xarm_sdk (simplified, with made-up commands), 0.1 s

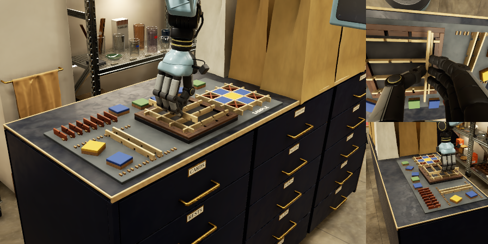R 637 122 82, 1 11 -99, 7 99 11, 0, tips 0 -13 175, 30 11 177, 0 11 178, -30 10 177. Base. Camera -117 997 574, 58 -70 -42, -76 -65 2
arm.set_servo_cartesian([637.5, 122.3, 82.1, 173.8, 0.0, 176.0])
arm.set_gripper_position(1)
arm.move_thumb(0.0, -12.9, 174.5)
arm.move_index(30.3, 11.0, 177.2)
arm.move_middle(0.0, 10.6, 177.7)
arm.move_ring(-30.3, 10.4, 177.5)
base.move(0.0, 0.0, 0.0)

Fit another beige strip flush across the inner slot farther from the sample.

arm.set_servo_cartesian([638.2, 88.7, 77.0, 174.2, -0.2, 175.7])
arm.set_gripper_position(0)
arm.move_thumb(0.0, 5.3, 165.6)
arm.move_index(30.3, 1.2, 172.8)
arm.move_middle(0.0, -0.3, 172.6)
arm.move_ring(-30.3, -0.3, 173.2)
